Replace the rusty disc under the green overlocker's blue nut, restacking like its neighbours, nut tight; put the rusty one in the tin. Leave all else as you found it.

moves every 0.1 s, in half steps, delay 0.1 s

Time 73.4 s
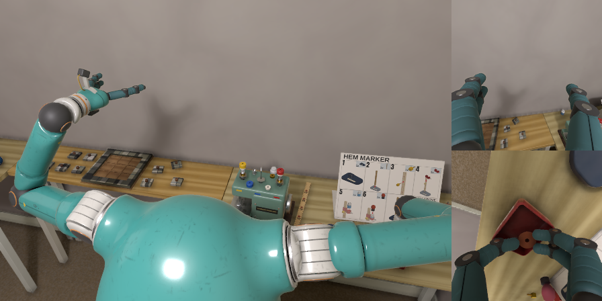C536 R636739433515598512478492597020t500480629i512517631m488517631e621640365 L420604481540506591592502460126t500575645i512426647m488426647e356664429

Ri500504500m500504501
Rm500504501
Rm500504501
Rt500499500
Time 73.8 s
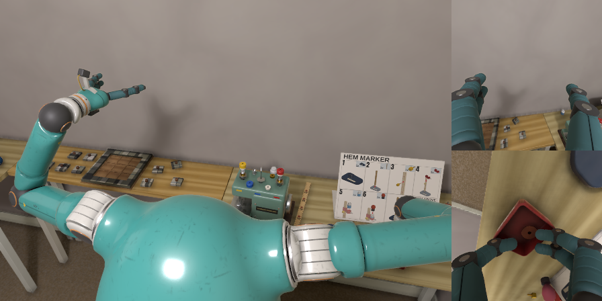C536 R635739432515598511478492597027t500477628i512521631m488522631e621640365 L420605481540506591592502460126t500575645i512426647m488426647e356664429

Rm500503501
Rt500499500m500503501
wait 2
R498480502498504502500t500494501i500506500m500508501
R493458504499510504500t500493501i500505499m500509500
R469442507499518504500t500496501m500504500
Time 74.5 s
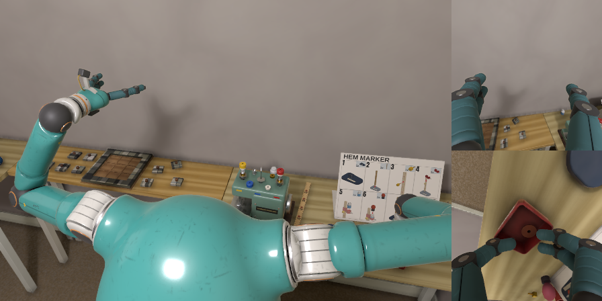C536 R634734433514598510483492598038t500472629i512525631m488528631e621637364 L420604481540506591592502460126t500575645i512426647m488426647e356664429

R441440509499524506500m500500499
R417456514497526507500t500501501m500497500
R403478517497526507500t500501500
R395494517497524507500
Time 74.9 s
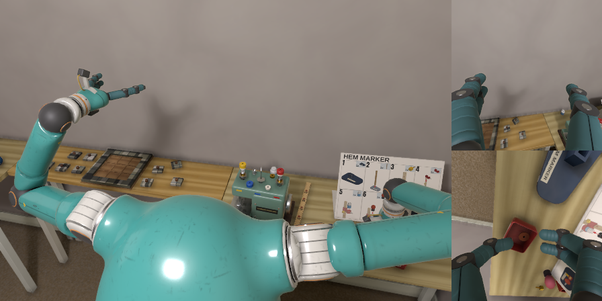C536 R615726436511599506502493600037t500472630i512526631m488526631e621635365 L420604481540506591592502460126t500575645i512426647m488426647e356664429

R393498518499522504500
R393500518499522504500
R393502518499522506500e494528548
R395502517499522506500
